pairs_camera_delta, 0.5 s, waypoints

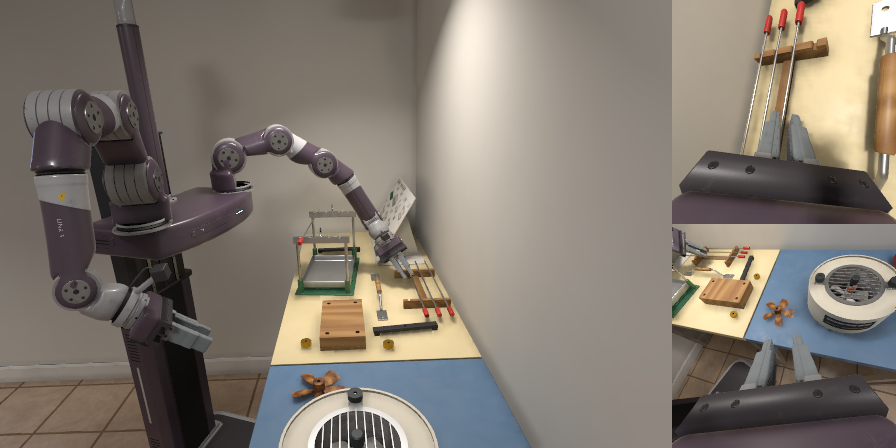R -249 212 742, 75 50 44, 36 26 -90, 26. L 240 167 1347, 51 81 -30, -80 57 18, 15. Base. Camera 631, -5 -95 -30

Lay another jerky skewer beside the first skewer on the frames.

R: position x=+0 y=+0 z=+0 | L: position x=+19 y=+32 z=-16 rotation rx=+0.5 ry=+0.1 rz=-0.2 | base forward=+0 left=+0 turn_left=+0.0
